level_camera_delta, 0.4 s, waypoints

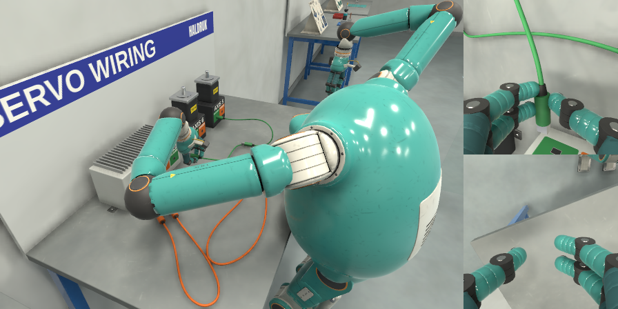R 427 503 1196, -1 100 0, -67 -1 -75, 27, tips 0 -22 145, 12 21 147, -12 21 147. L -124 614 885, 20 86 46, -41 51 -76, 8, tips 0 15 145, 12 -9 146, -12 -11 147. Base. Camera 699, 0 57 82, 100 0 0

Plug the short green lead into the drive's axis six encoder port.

R500500500500500500499t500500500i500500500m500500500 L467529512500502499492t500478490i500515493m500518492 B500500500
